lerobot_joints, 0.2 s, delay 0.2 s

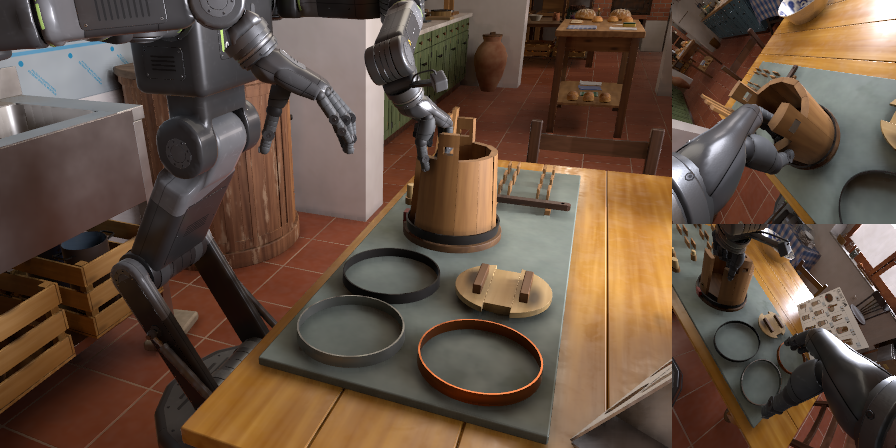R joints 82 89 -79 127 -94 56 -169, 370 -317 1092, 0 1 -100, 87 49 0, 96, tips 15 -12 123, 21 106 124, 4 106 125, -13 107 122, -28 104 102. L joints 89 3 -106 83 69 -99 143, 473 6 976, 0 -7 -100, -49 -87 6, 10, tips 14 -34 124, 23 -59 125, 6 -59 125, -10 -43 56, -22 -41 51. Torso joints 390. Base. Camera 729 -1010 1315, -38 83 -41, 91 40 -2
{"right_j1.pos": 82.4, "right_j2.pos": 89.0, "right_j3.pos": -78.7, "right_j4.pos": 127.1, "right_j5.pos": -94.1, "right_j6.pos": 56.5, "right_j7.pos": -169.3, "right_grip.pos": 100, "right_thumb_x.pos": 15.0, "right_thumb_y.pos": -12.0, "right_thumb_z.pos": 123.1, "right_index_x.pos": 21.1, "right_index_y.pos": 105.7, "right_index_z.pos": 124.2, "right_middle_x.pos": 4.0, "right_middle_y.pos": 106.3, "right_middle_z.pos": 125.3, "right_ring_x.pos": -12.5, "right_ring_y.pos": 106.7, "right_ring_z.pos": 121.6, "right_little_x.pos": -28.1, "right_little_y.pos": 104.4, "right_little_z.pos": 102.2, "left_j1.pos": 89.1, "left_j2.pos": 3.0, "left_j3.pos": -106.1, "left_j4.pos": 82.8, "left_j5.pos": 69.1, "left_j6.pos": -99.3, "left_j7.pos": 142.6, "left_grip.pos": 10, "left_thumb_x.pos": 14.5, "left_thumb_y.pos": -34.4, "left_thumb_z.pos": 123.8, "left_index_x.pos": 23.3, "left_index_y.pos": -58.9, "left_index_z.pos": 124.9, "left_middle_x.pos": 6.0, "left_middle_y.pos": -59.2, "left_middle_z.pos": 124.9, "left_ring_x.pos": -9.9, "left_ring_y.pos": -42.9, "left_ring_z.pos": 55.6, "left_little_x.pos": -21.8, "left_little_y.pos": -41.4, "left_little_z.pos": 50.5, "t1.pos": 389.8, "forward.pos": 0.0, "left.pos": 0.0, "turn_left.pos": 0.0}

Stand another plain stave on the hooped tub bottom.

{"right_j1.pos": 82.4, "right_j2.pos": 89.0, "right_j3.pos": -78.7, "right_j4.pos": 127.1, "right_j5.pos": -94.1, "right_j6.pos": 56.5, "right_j7.pos": -169.3, "right_grip.pos": 100, "right_thumb_x.pos": 14.9, "right_thumb_y.pos": -12.0, "right_thumb_z.pos": 123.1, "right_index_x.pos": 21.1, "right_index_y.pos": 105.6, "right_index_z.pos": 124.3, "right_middle_x.pos": 3.9, "right_middle_y.pos": 106.3, "right_middle_z.pos": 125.3, "right_ring_x.pos": -12.6, "right_ring_y.pos": 106.7, "right_ring_z.pos": 121.6, "right_little_x.pos": -28.2, "right_little_y.pos": 104.3, "right_little_z.pos": 102.2, "left_j1.pos": 89.0, "left_j2.pos": 3.0, "left_j3.pos": -106.2, "left_j4.pos": 82.9, "left_j5.pos": 69.0, "left_j6.pos": -99.2, "left_j7.pos": 142.6, "left_grip.pos": 16, "left_thumb_x.pos": 14.3, "left_thumb_y.pos": -31.1, "left_thumb_z.pos": 123.9, "left_index_x.pos": 23.2, "left_index_y.pos": -62.1, "left_index_z.pos": 124.7, "left_middle_x.pos": 6.0, "left_middle_y.pos": -62.5, "left_middle_z.pos": 124.7, "left_ring_x.pos": -10.0, "left_ring_y.pos": -42.7, "left_ring_z.pos": 55.6, "left_little_x.pos": -21.4, "left_little_y.pos": -41.4, "left_little_z.pos": 50.6, "t1.pos": 389.8, "forward.pos": 0.0, "left.pos": -0.1, "turn_left.pos": 0.0}
